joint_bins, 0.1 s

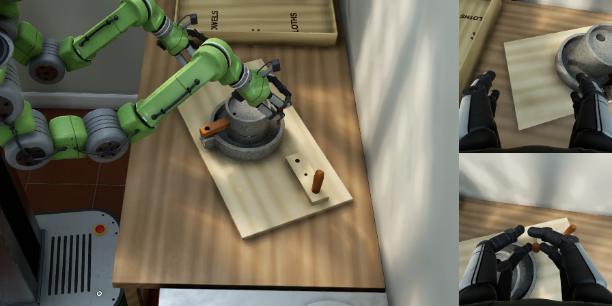R joints -14 11 49 67 142 98 -112, 709 -77 233, 71 4 -70, 5 -100 0, 5, tips 18 -25 147, 18 -4 137, -18 14 149, -18 -13 149. L joints 0 -25 47 107 35 -107 124, 532 198 147, 65 -1 -76, 0 -100 1, 126, tips 18 74 147, 18 -74 147, -18 -73 147, -18 73 147. Torso joints 735. Base. Camera 420 -1074 1333, 10 61 -78, 99 -12 3

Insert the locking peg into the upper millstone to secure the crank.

122 119 132 136 128 131 125 10 128 128 128 128 128 128 128 128 128 128 128 128 128 128 128 128 128 128 128 255 128 128 128 128 128 128 128 128 128 128 128 128 128 128 128 128
